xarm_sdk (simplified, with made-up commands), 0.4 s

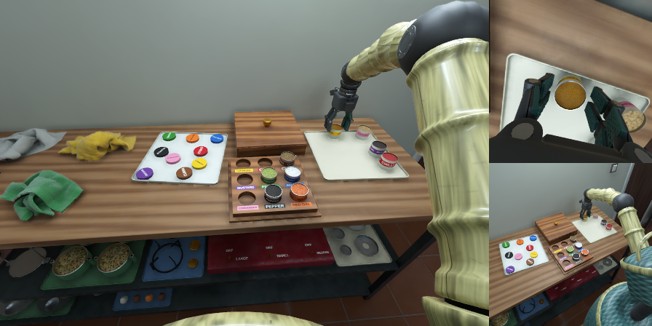R 970 -388 877, 0 0 -100, 9 -100 0, 67. Base. Head 1 41. Camera 135 1 1382, 75 2 -66, 2 -100 0
arm.set_servo_cartesian([969.9, -387.9, 876.7, 180.0, 0.1, 5.4])
arm.set_gripper_position(508)
base.move(0.0, 0.0, 0.0)
head.move(1.2, 41.2)

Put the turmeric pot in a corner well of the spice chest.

arm.set_servo_cartesian([969.4, -387.9, 868.0, 179.9, 0.0, 5.4])
arm.set_gripper_position(333)
